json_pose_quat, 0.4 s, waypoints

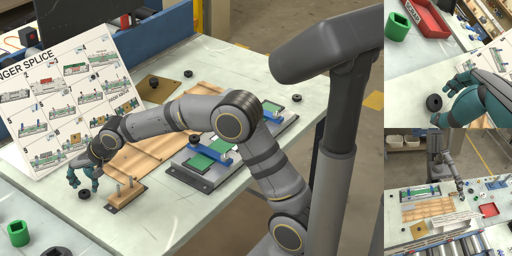R 591 138 30, 0 0 -100, 96 26 0, 40, tips 13 13 105, 20 66 105, 5 66 105. Base. Camera -304 761 953, 53 -62 -58, -77 -64 -2
{"arm": {"position": [0.591, 0.138, 0.030], "rotation": [0.002, 0.607, 0.795, -0.001], "gripper": 0.040, "thumb": [0.013, 0.013, 0.105], "index": [0.020, 0.066, 0.105], "middle": [0.005, 0.066, 0.105]}, "base": [0.000, 0.000, 0.000]}

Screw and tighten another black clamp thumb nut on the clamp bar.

{"arm": {"position": [0.593, 0.145, 0.010], "gripper": 0.029, "thumb": [0.013, 0.019, 0.105], "index": [0.020, 0.061, 0.105], "middle": [0.005, 0.061, 0.105]}}
